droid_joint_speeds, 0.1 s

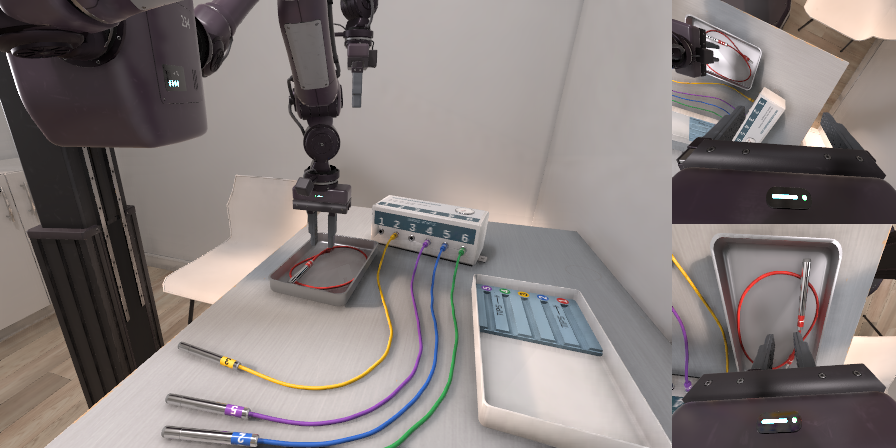R joints 102 6 -123 104 -54 4 108, 383 15 73, 0 4 -100, -98 20 1, 27. L joints -29 140 42 110 -74 39 146, 450 245 345, 0 0 -100, 0 100 0, 110. Torso joints 759. Camera 436 -639 366, -4 93 -36, 100 4 1

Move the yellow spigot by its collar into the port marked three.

[0.01, 0.09, 0.13, -0.45, 0.14, 0.10, 0.03, 0.76, 0.01, 0.01, 0.00, -0.01, -0.01, 0.01, 0.00, 0.00, -0.006]
